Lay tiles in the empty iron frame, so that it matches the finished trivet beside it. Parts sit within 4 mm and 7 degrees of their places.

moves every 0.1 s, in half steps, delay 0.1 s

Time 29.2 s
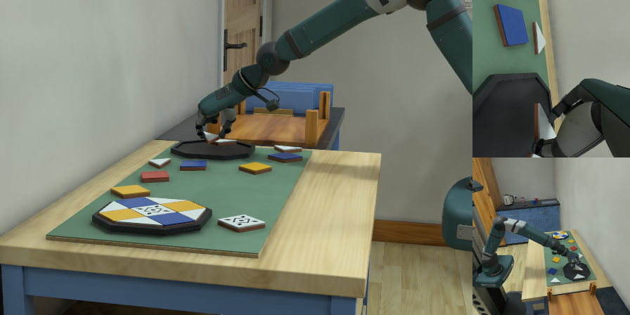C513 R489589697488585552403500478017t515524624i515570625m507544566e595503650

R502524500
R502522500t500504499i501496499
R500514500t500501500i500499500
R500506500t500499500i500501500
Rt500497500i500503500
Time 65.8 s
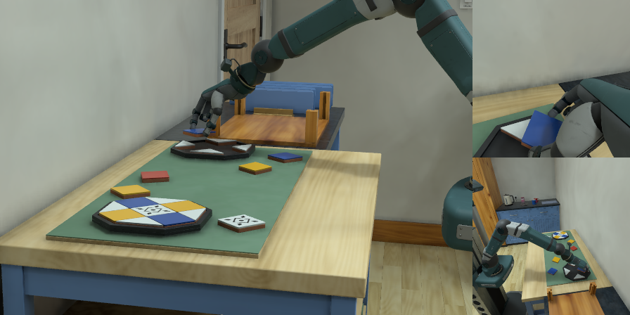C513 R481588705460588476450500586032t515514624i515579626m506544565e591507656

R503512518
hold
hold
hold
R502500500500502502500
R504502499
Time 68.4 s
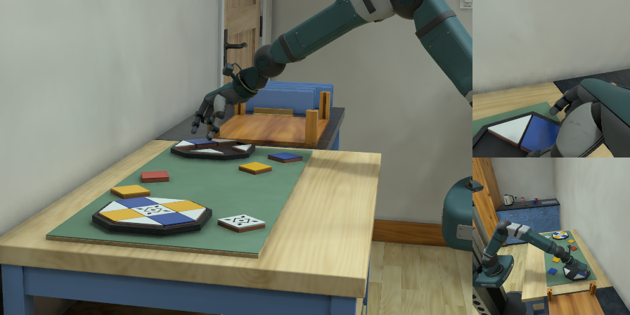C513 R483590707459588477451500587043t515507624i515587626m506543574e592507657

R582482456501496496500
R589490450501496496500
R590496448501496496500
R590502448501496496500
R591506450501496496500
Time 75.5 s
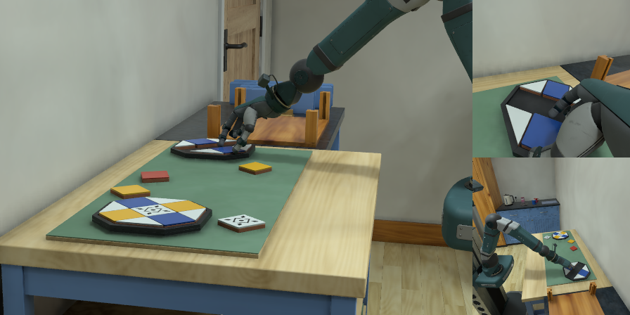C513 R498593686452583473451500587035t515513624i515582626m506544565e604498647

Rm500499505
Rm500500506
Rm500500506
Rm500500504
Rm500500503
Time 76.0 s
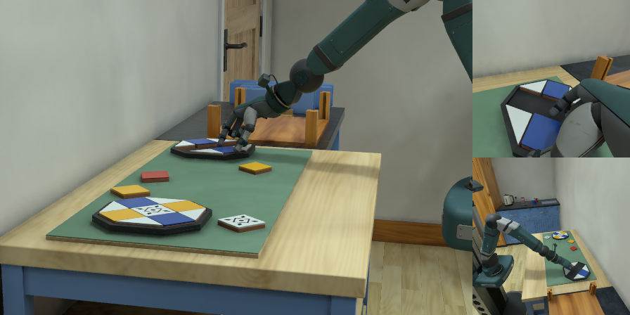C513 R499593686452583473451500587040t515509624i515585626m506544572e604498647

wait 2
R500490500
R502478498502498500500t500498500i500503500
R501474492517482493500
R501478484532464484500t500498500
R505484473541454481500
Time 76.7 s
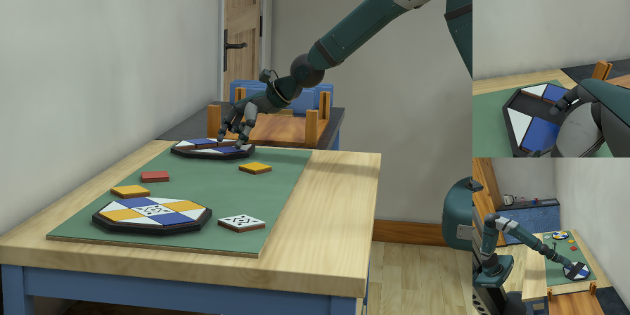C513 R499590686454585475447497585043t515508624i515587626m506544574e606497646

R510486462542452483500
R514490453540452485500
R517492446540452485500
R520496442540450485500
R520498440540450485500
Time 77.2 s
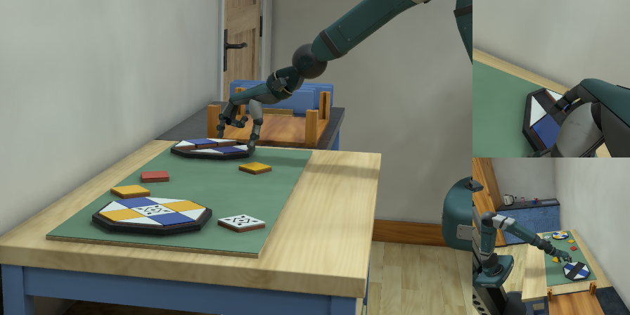C513 R503587677475597494416482552044t515507624i515587626m506544574e611495642

R520502438540450487500
R522506437538450487500
R522506439539450489500
R520508442539450489500
R519512448541450491500
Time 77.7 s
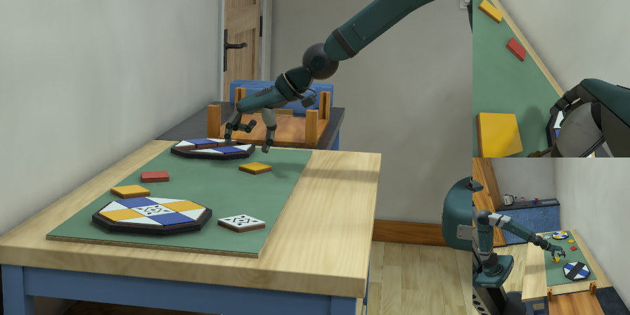C513 R509588663483596521402482503044t515507624i515587626m506544574e617493638

R517514455541450491500
R512516465543450493500
R510518474541454493500
R506512485526472496500
hold
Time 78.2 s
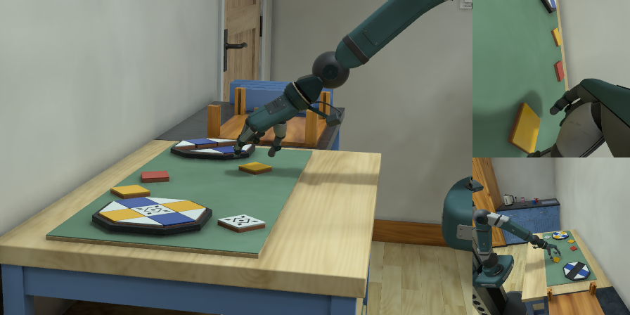C513 R512591654475585547410497456044t515507624i515587626m506544574e620492635

hold
R500500498500500500500
hold
R500502500
R500510500
R502520500
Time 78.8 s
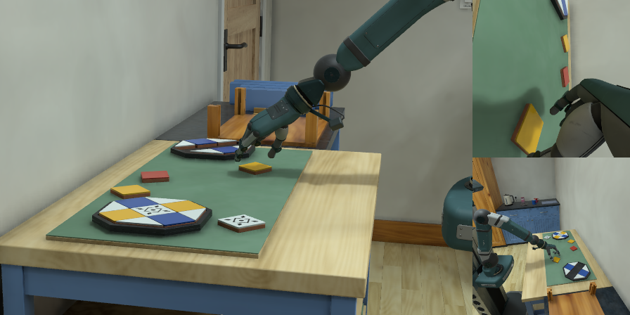C513 R512592654473583549412500452044t515507624i515587626m506544574e620492635

R502526502
R502524502t500506500i500496500
R502516500t500512500i500490500
Ri500489500
Rt500501500i501500500
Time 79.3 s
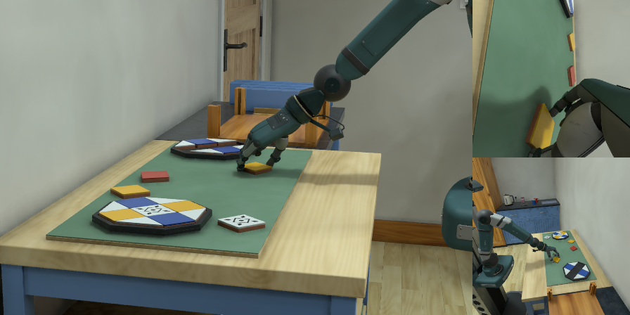C513 R513597654473583549412500452034t515514624i515581626m506544574e616493636

R500500502498502498500i501501500m500500499
R496498503485516493500m500500498
R495496505469530487500t501503500i500498500m500500497
R495496505463540484500
R495496507461542488500
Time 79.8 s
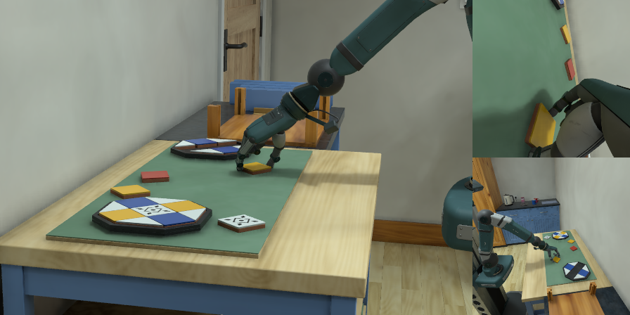C513 R513597654485591539406499465034t515514624i516582626m506544571e615493636

R495498507464544492500t500502500i500497500
R497498507464546494500
R499498506465546498500
R499498508466548502500m500500499
R499500508466548504500
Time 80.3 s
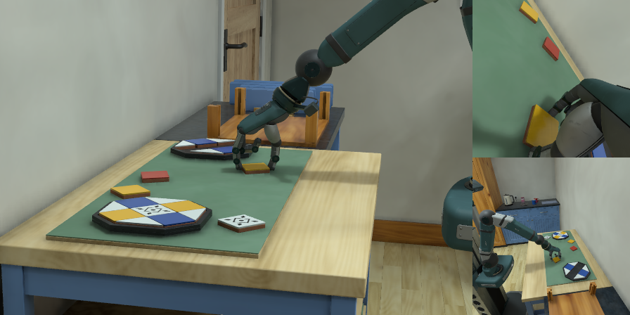C513 R513597654500599511400500505034t515514625i515582626m506544571e613494637

R501500508468548505500
R503500508469546509500
R503500508470546513500
R505500507468546516500
R505502507469546518500
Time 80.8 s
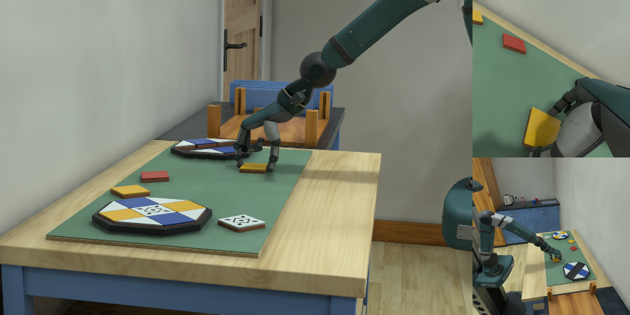C513 R513597655491598483411499545034t515514625i515581626m506544570e614494638

R507502505469544522500
R507502505470542525500
R509504505469540530500
R509504505469538534500
R507506503472534537500
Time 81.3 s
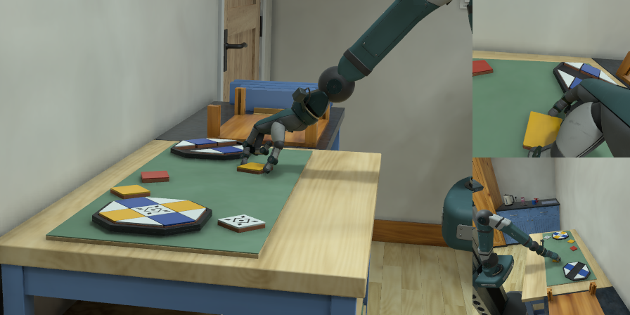C513 R513597655460585466434500575034t515514625i515581626m506544570e617493638

R507506503474528535500
R504502501490510514500
R500498500507494491500t499503500
R496496499515484479500
R496496499515484479500
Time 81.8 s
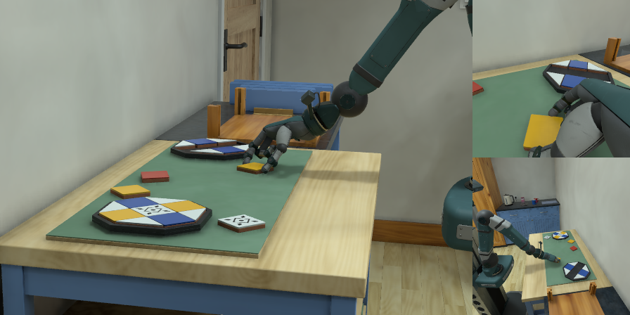C513 R513597655446576463443500582034t515514625i515581626m506544570e616493638

R498498498510488486500
hold
R500500500
hold
Rt499504499i500495499
Rt500506499i501493499m500500498
Rm500500497
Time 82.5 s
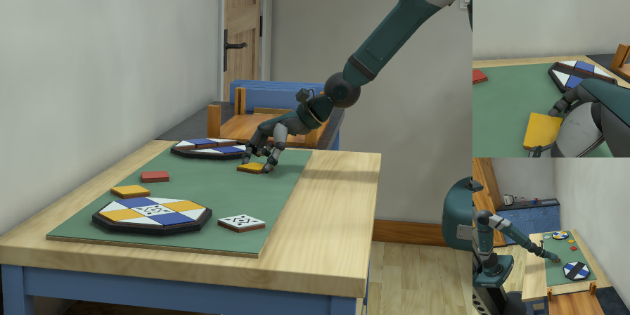C513 R513597655455582464438500578033t515514624i515581625m506544570e617493638

R500492500t500508500m500500497
R500484502i500494500m500500497
R500474502
R499470504500502500500
R494464525500506500500
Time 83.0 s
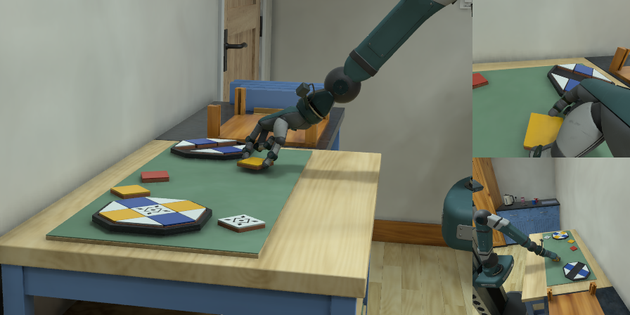C513 R513593655455582464438500578032t514515625i515581626m506544565e619492637

R489464553498512502500
R483472580498518502500
R478482599498522502500
R478490609498522502500
R479494613499522504500
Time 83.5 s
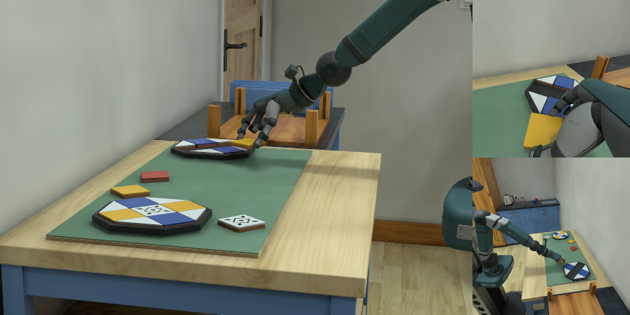C513 R509586672450581470449500586032t514515625i515581626m506544565e619493639

R479500613501520504500
R480508609500520502500
R483512592500516502500
R489516575500514502500
R493518552500510502500
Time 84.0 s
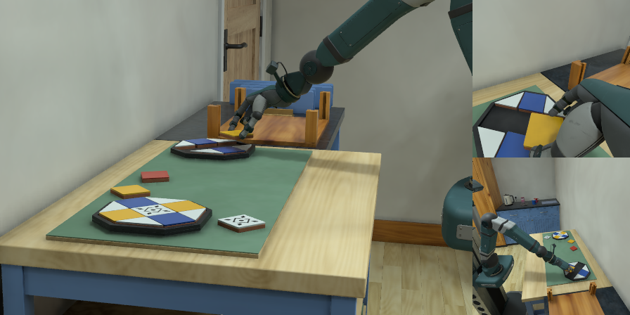C513 R503587698444579477463500593032t514515625i515581626m506544565e610496648

R498520533500506502500
R501514516500504502500
R501504508
hold
hold
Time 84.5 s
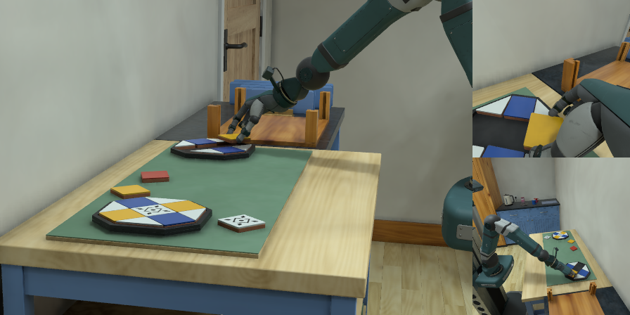C513 R502591704442579479467500594032t514515625i515581626m506544565e605499652

R500502500503496495500
R498502500505494491500
R498506500
R500510500t500505499i500494499m500500499
R500510500500500500500t500502500i500498500m500500499
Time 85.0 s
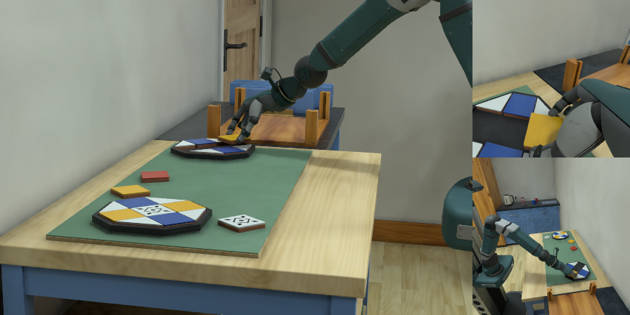C513 R502592704445581479464500593032t514515625i515581626m506544565e605499652

R500504500t500499500i500501500m500500501
Rt500497500i500504500m500500501
Rt500495500i500505500
hold
Ri501500500
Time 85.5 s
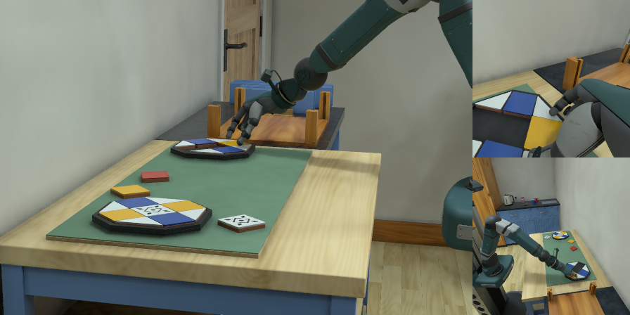C513 R502592704445581479464500593038t515512625i515585625m506544566e604499652

Ri500499500
Rt499498500
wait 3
R500492500t499500500
R497484496502496498500t499495500i500502500m500500502
R486472476512480490500t500496500m500499505
R471466450525462479500t501498500m500500506
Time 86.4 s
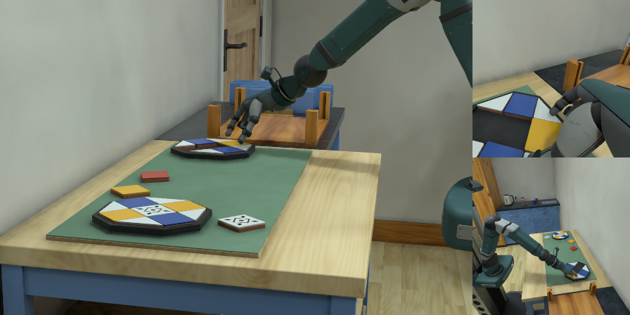C513 R502590703447582479462499593043t514507625i515586626m506544567e605499652

R456468422528452477500m500500505
R449474403525450481500m500500504
R445484394522452484500
R443488390520454486500
R443492390518456489500
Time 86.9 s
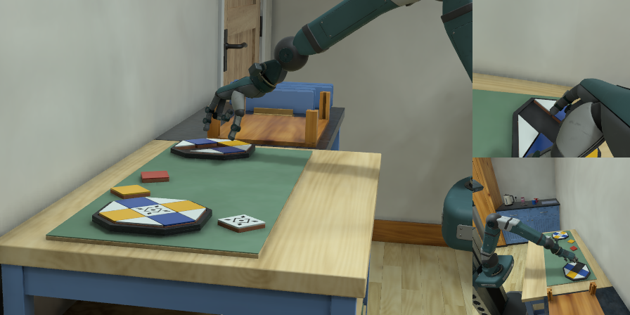C513 R491584682471594482427490568044t515506625i515587625m506543574e604498646

R444494388517458491500
R444496388517460493500
R444498386517460493500
R444502388517460493500
R446502387517460495500
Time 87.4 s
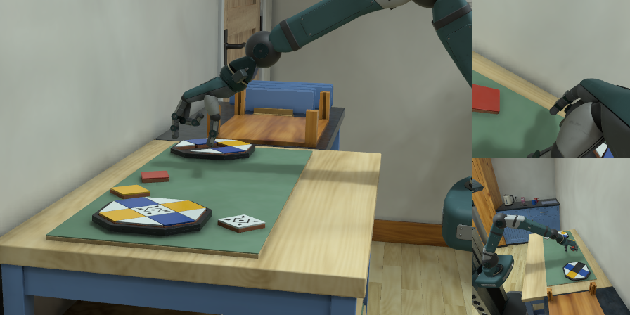C513 R478583655484598489407489534044t515506625i515587625m506543574e596501641

R446502387515462495500
R448504387516462497500
R446508387518460497500
R448510389520458497500
R448514389522458496500
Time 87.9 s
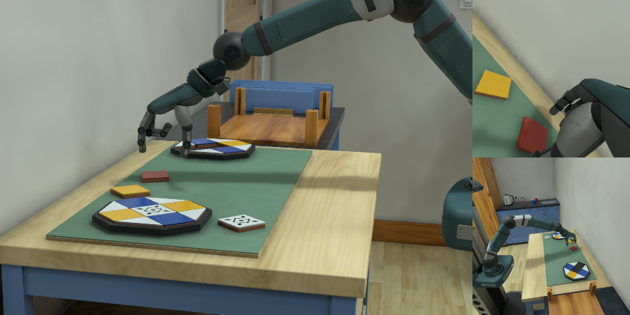C513 R464585628490600501400490498044t515506625i515587625m506543574e584508634

R453518392522458498500
R460520407522460498500
R469520426520464501500
R479520449520468501500
R488520466518472499500
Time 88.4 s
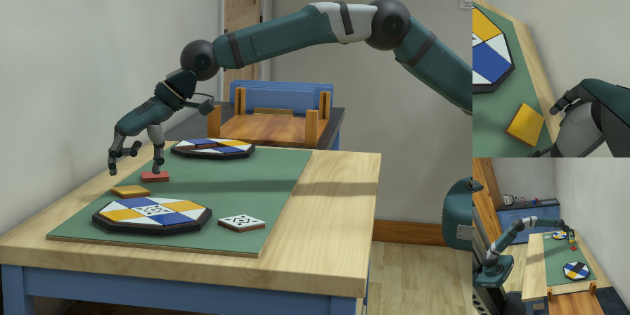C513 R454589606490598517407497462044t515506625i515587625m506543574e571521624

R495514483512484500500
hold
hold
R500498500500500500500
hold
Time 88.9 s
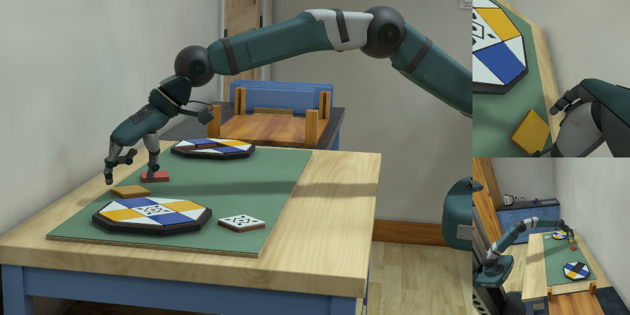C513 R453592603488597523412500453044t515506625i515587625m506543574e569525622

hold
R500510502
R502520502
R502526502
R502524500t500503500i500494500
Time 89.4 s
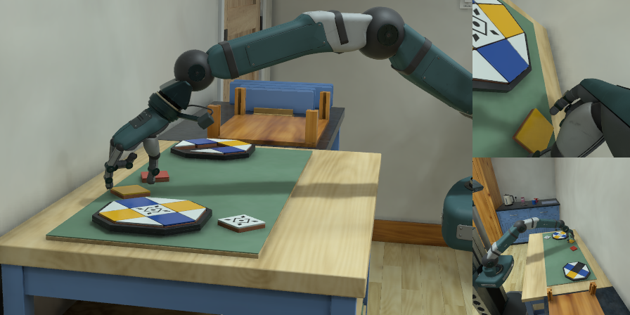C513 R453594603488597523412500453044t515506625i515587625m506543574e568525622

R500516500t500509500i500488500
Rt500509500
Rt500509500i500495500
Rt500499500
Rm500500498
R500500500500498502500
R502500500509486507500t500502499i500496499m500500497
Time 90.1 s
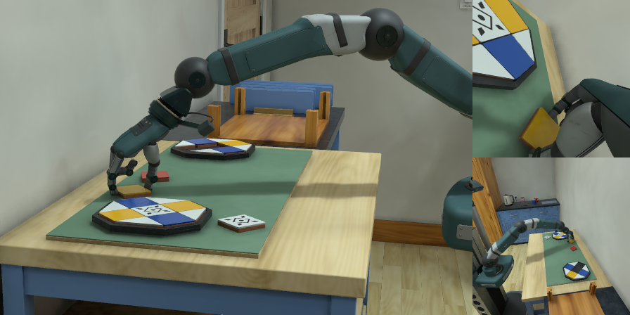C513 R453597603488597523412500453035t515511625i515578626m506543574e568526622

R506502499520472513500
R506502497525466518500
R506502497526466522500
R506502497526468524500
R508502499526470524500t500502500
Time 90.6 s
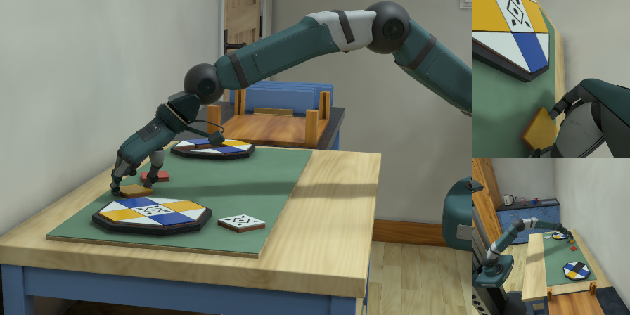C513 R453597603471589534424500435035t515510624i515577625m507543571e571522622

R506500499517482515500t500501500i500499500
Rt500499500i500501500
Rt500496500i500503500
R500500500500500500500t500494500i500505500
Ri500508500m500500502
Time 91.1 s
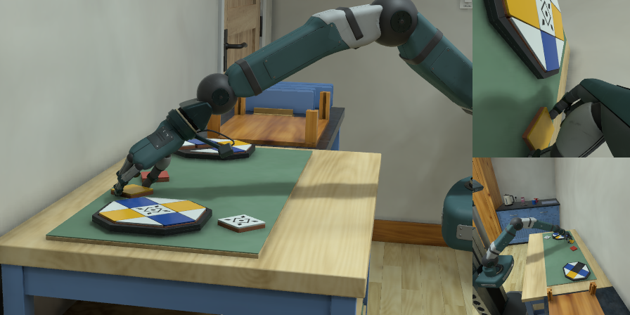C513 R453597603456581539434500425037t515509624i515578625m507543571e574519621

Rt501500500m500500503
Rt500502500
hold
Rm500500501
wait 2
R500482500
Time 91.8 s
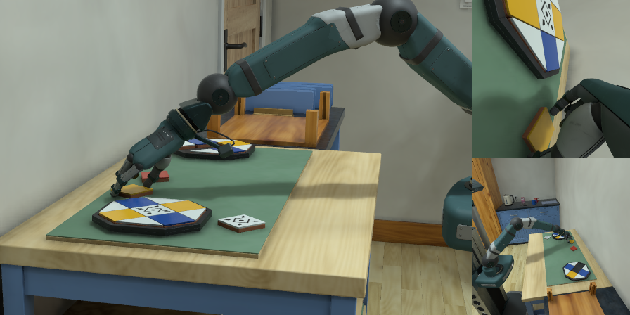C513 R453597603456581539434500425043t515507624i515586625m506543574e574519621

R500468500498502500500t500499500i500502500
R498472500481516497500
R496488503464534494500
R495496505454542492500
R497496507452544492500
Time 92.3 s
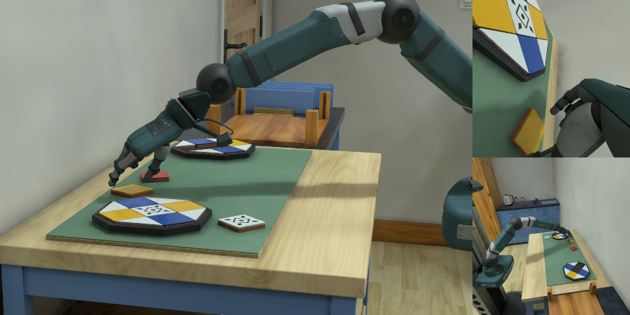C513 R453593603462586533426493433044t515506624i515588625m506543574e575518622

R497496507452544494500
R497496507454542494500
R497496507454542494500
R499496508452544494500
R499498508452544494500
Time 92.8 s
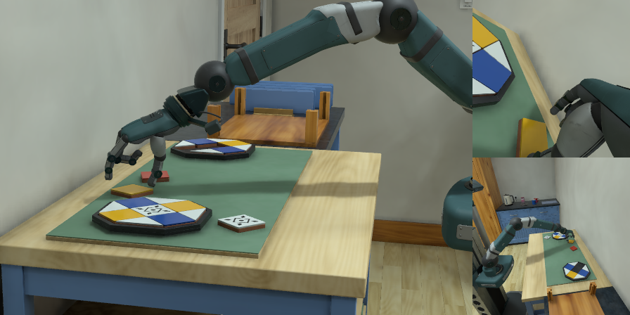C513 R453592603476597506406478473044t515506624i515588625m506543574e574518624

R499498508452542494500
R499500508452542494500
R499500508453542496500
R501500508453542496500
R503502508452542494500
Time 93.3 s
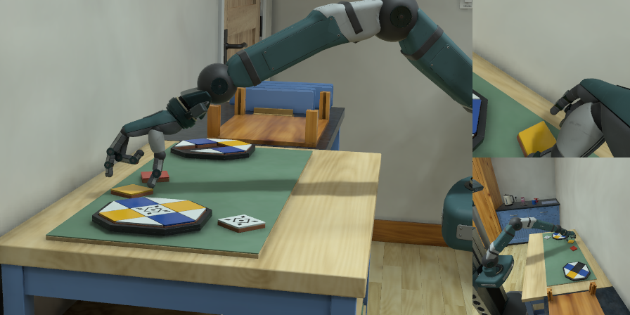C513 R453592604476594474404481520044t515506624i515588625m506543574e575517626

R503502506450542494500
R501504506455540496500
R501502504471526497500
hold
R500500502498502500500
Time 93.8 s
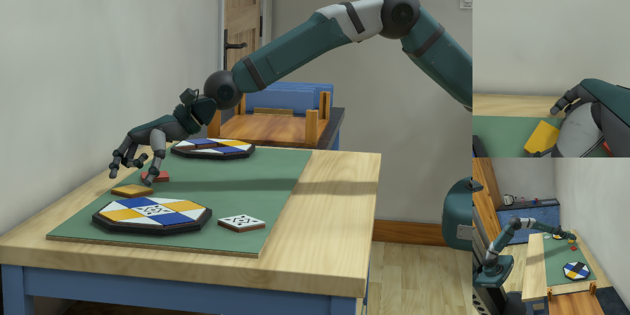C513 R453592604467579449416500554044t515506624i515588625m506543574e576516627

hold
hold
R500508500
R500520500498500502500
R502526502498502502500
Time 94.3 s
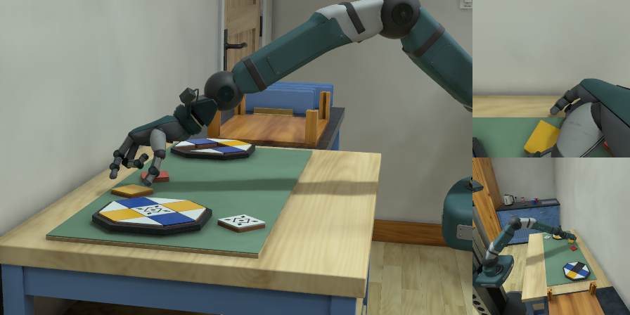C513 R453592604467579449416500555044t515506624i515588625m506543574e576516627

R502524502498502502500t500506500i500493500
R502514502498502500500t500512500i500487500
Rt500502500i500497500
Rt501502500i501498500m500500498
R498500500502498500500t501502500i501498500
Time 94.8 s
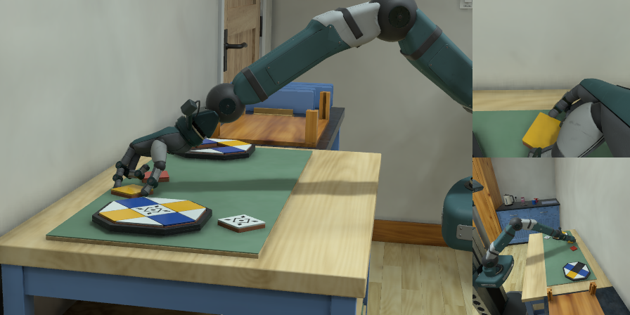C513 R453597605465578448417500556034t515512624i514580625m506543574e575517627

R496498499515488491500t500503500m500500497
R495496497530476483500
R495496495535468482500t500503500
R495496495534468484500
R498498498517482491500
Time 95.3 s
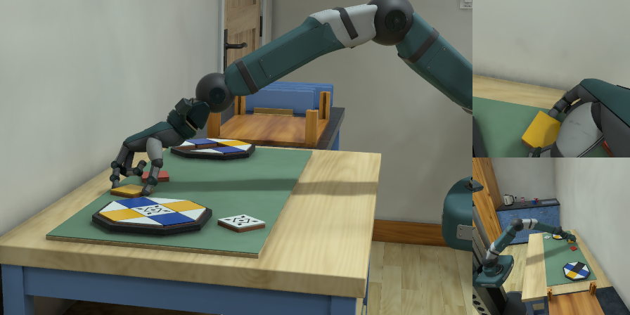C513 R453597605479588458410500543034t515513624i515580625m507543571e573519626

R500500500500500500500i500497500
R502500502494506503500
hold
hold
Rt500504500i500496500m500500499
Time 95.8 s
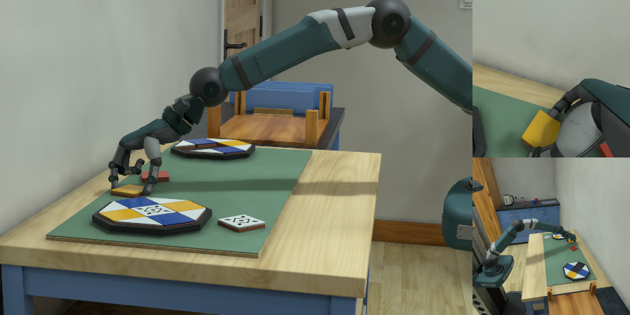C513 R453597605484591462408500538034t515513624i515580625m507543571e572520626

R500498500t500506500i500494500m500500498
R500492500t500507500m500500497
R500484500t500507499i501493499m500500497
R500476500t500507499m500500497
R501470504
R506466523500504500500m500501498
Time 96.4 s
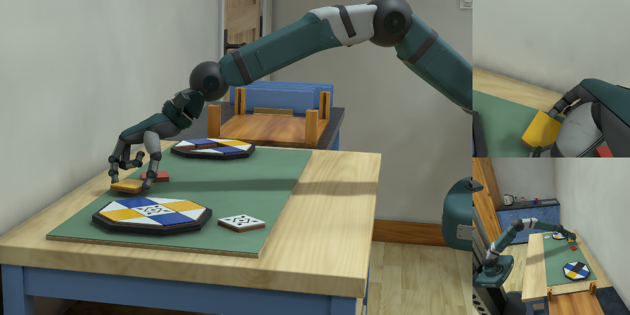C513 R453593604484591462408500538033t515514624i516579625m507543567e572519626

R514462548500508500500
R523466573500510500500
R528474591500514500500
R529482600500516498500
R530486604502516498500
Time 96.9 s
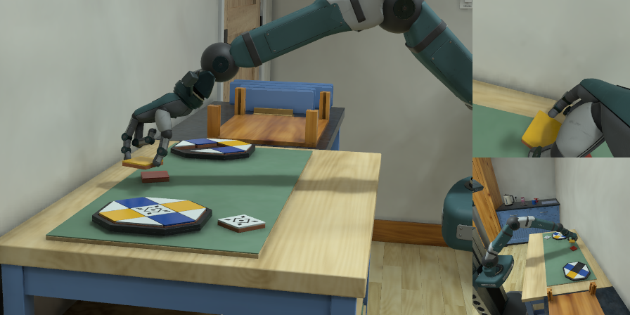C513 R457585621480591463411500547033t515514624i516579625m507544565e578513631

R530490604502516500500
R530492604502516500500
R532494604502516500500
R532498604502516498500
R530500606500518498500
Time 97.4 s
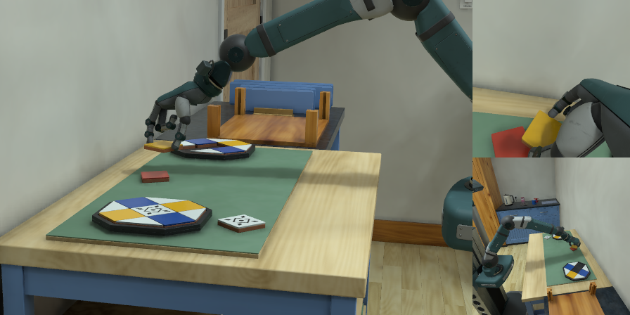C513 R465583646476591467419500558033t515514624i516579625m507544565e585508639

R530502606500518500500
R530504606500518500500t502507500i500493500m500500499
R532506604502518500500
R532510602502516500500
R529512598502516500500
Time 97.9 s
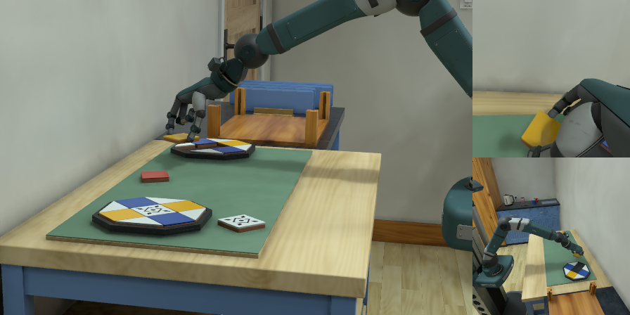C513 R473585673471591471429500571033t516514625i515579626m507544564e589506646

R524516581500514498500
R519518564500510498500
R513520542502506500500
R509520529502504500500
R504514513500502500500
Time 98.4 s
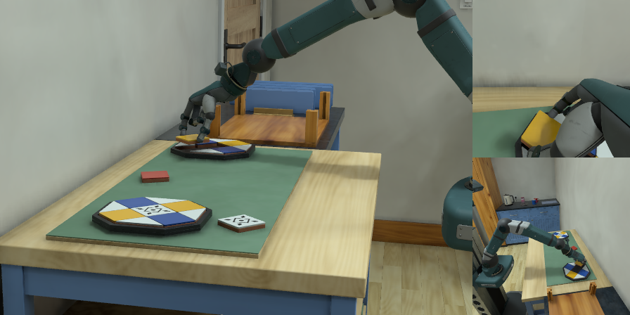C513 R478589689469592474436500577033t516514625i515579626m507544564e590507652

Rt500507499
hold
hold
R500502500498502502500
R502506500497504505500
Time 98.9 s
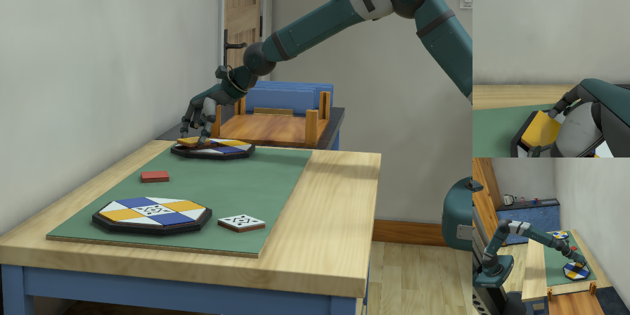C513 R478590690469591474437500577033t516514624i515579626m507544564e589507652

R502510500
R500510500t500505500i501495500
R500508500t500502500i500498500
Rt500499500i500501500
Rt500497500i500503500
